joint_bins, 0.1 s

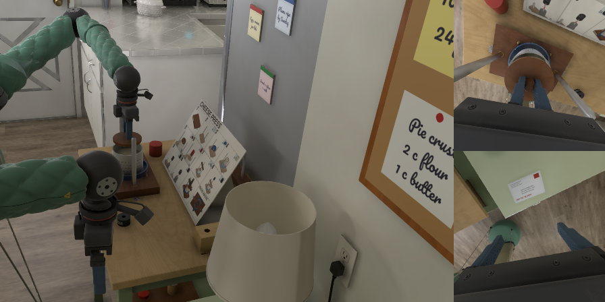R joints 20 115 -12 124 115 -85 26, 498 -549 303, 0 0 -100, 0 -100 0, 110. L joints 120 62 -114 135 -79 82 -92, 536 247 179, 0 0 -100, 31 -95 0, 19. Torso joints 591. Base. Camera 564 -1275 968, 19 86 -48, 98 -17 9

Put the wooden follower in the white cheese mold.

128 128 128 128 128 128 128 255 126 128 128 128 126 127 129 0 128 128 128 128
